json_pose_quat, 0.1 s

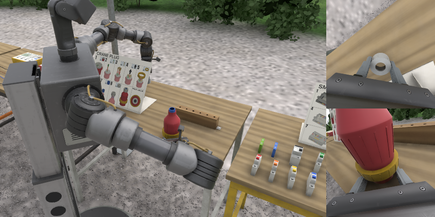R 450 -1 876, 16 91 -38, 99 -17 0, 69. L 504 599 916, 0 1 -100, -10 -99 -1, 49. Base. Camera 67 -942 1684, 29 80 -53, 94 -34 0
{"right": {"position": [0.450, -0.001, 0.876], "rotation": [0.359, -0.635, -0.534, -0.427], "gripper": 0.069}, "left": {"position": [0.504, 0.599, 0.916], "rotation": [0.006, -0.999, 0.052, 0.000], "gripper": 0.049}, "base": [0.000, 0.000, 0.000]}

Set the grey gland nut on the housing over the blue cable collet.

{"right": {"position": [0.451, -0.002, 0.877], "rotation": [0.361, -0.634, -0.534, -0.428], "gripper": 0.062}, "left": {"position": [0.523, 0.549, 0.934], "rotation": [0.003, -0.997, 0.079, 0.004], "gripper": 0.044}}
